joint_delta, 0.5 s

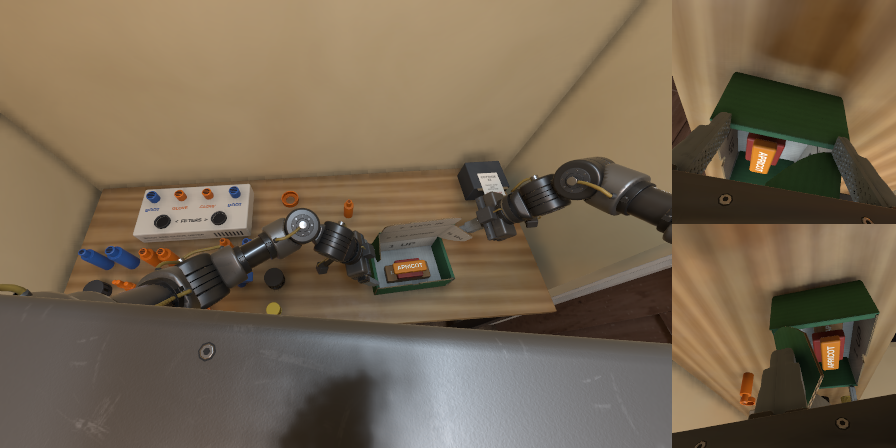R joints 55 52 -83 84 -53 7 14, 481 -313 148, 2 48 -88, -98 -17 -11, 0. L joints 25 7 -56 84 -53 -47 35, 391 -73 83, 10 -48 -87, 98 21 0, 99. Torso joints 918. Base. Head 4 62. Camera 112 3 835, 47 3 -88, 7 -100 0

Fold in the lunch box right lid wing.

R355568542683764340455500 L498497491486514496490501 B500500500 E500500
